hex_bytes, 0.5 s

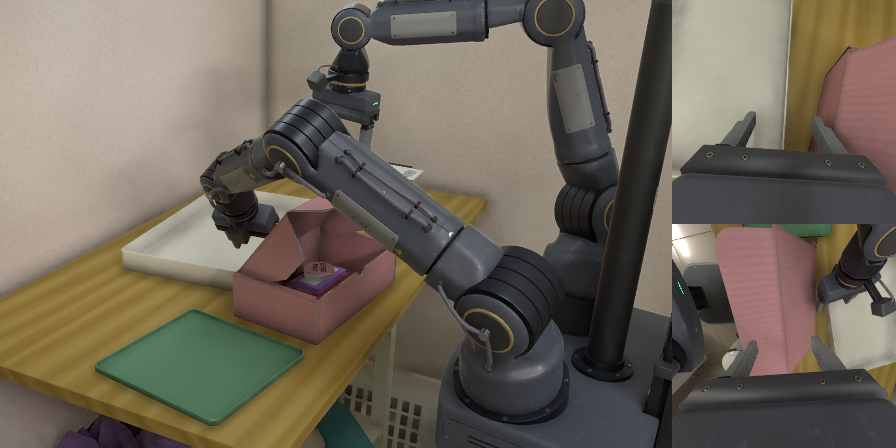R 22 385 1266, -6 100 4, -85 -7 52, 77. L -128 597 1342, 20 81 56, 94 0 -33, 80. Base. Camera 1504, 1 38 93, 100 -4 0

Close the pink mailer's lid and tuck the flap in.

81068EAC28008008004D7800800800800800800461800800800
